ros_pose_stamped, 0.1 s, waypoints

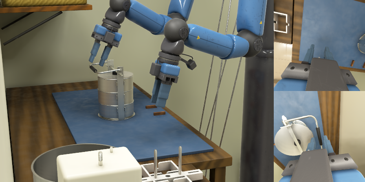R 576 -7 225, 42 0 -91, 91 0 42, 30. L 453 304 145, 26 0 -97, 0 -100 0, 36. Base. Camera 905 1519 523, -29 -92 -26, -95 30 -1
right_pose: {position: {x: 0.5757, y: -0.0068, z: 0.2254}, orientation: {x: 0.691, y: 0.691, z: 0.152, w: 0.149}}
right_gripper: {position: 0.0295}
left_pose: {position: {x: 0.4534, y: 0.3040, z: 0.1452}, orientation: {x: -0.991, y: 0.002, z: -0.132, w: 0.001}}
left_gripper: {position: 0.0362}
base: {forward: 0.0000, left: 0.0000, turn_left: 0.000}

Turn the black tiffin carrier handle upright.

right_pose: {position: {x: 0.5776, y: -0.0074, z: 0.2214}, orientation: {x: 0.691, y: 0.691, z: 0.151, w: 0.148}}
left_pose: {position: {x: 0.4546, y: 0.3037, z: 0.1450}, orientation: {x: -0.991, y: 0.002, z: -0.131, w: 0.001}}
base: {forward: 0.0001, left: 0.0001, turn_left: 0.000}
